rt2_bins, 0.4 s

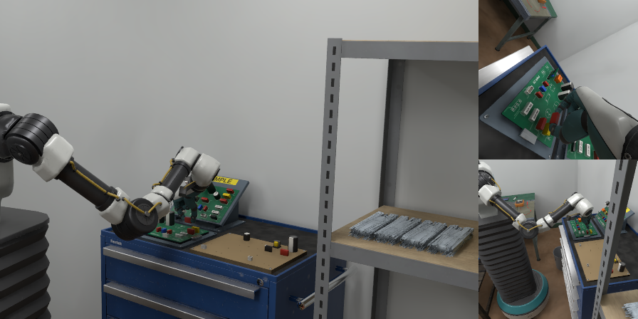R 555 -350 57, 34 -6 -94, 26 97 3, 11, tips 15 29 124, 16 66 125, 6 44 64, -10 41 58, -22 41 53. Base. Camera -1160 -1129 590, 93 33 -18, 34 -94 3

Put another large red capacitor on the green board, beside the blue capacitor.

0 132 170 117 128 128 128 255 128 128 128 128 128 128 128 128 128 128 128 128 128 128 128 128 128 128
